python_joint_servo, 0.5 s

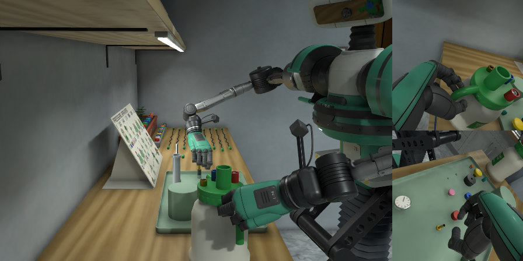R joints 70 80 -87 92 123 -73 -103, 374 -367 73, 0 0 -100, -22 98 0, 7, tips 17 31 106, 18 62 108, 6 43 74, -10 40 66, -21 39 60. L joints 18 96 -41 125 137 -10 6, 418 211 180, 1 -81 -59, -100 -7 7, 21, tips 15 -29 124, 24 -65 125, 6 -65 125, -10 -41 66, -22 -39 60. Torso joints 282. Base. Camera 622 859 474, -17 -96 -20, -98 17 1
right.servo_j([1.215, 1.395, -1.510, 1.602, 2.153, -1.278, -1.796])
right.gripper.move(0.007)
right.move_thumb(0.017, 0.031, 0.106)
right.move_index(0.018, 0.062, 0.108)
right.move_middle(0.006, 0.043, 0.074)
right.move_ring(-0.010, 0.040, 0.066)
right.move_little(-0.021, 0.039, 0.060)
left.servo_j([0.314, 1.680, -0.714, 2.184, 2.387, -0.173, 0.113])
left.gripper.move(0.021)
left.move_thumb(0.015, -0.029, 0.124)
left.move_index(0.024, -0.065, 0.125)
left.move_middle(0.006, -0.065, 0.125)
left.move_ring(-0.010, -0.041, 0.066)
left.move_little(-0.022, -0.039, 0.060)
torso.move(0.282)
base.move(0.000, 0.000, 0.000)

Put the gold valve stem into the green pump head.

right.servo_j([1.143, 1.363, -1.532, 1.556, 2.168, -1.212, -1.867])
right.move_thumb(0.018, 0.031, 0.106)
right.move_middle(0.006, 0.044, 0.074)
right.move_little(-0.021, 0.039, 0.059)
left.gripper.move(0.020)
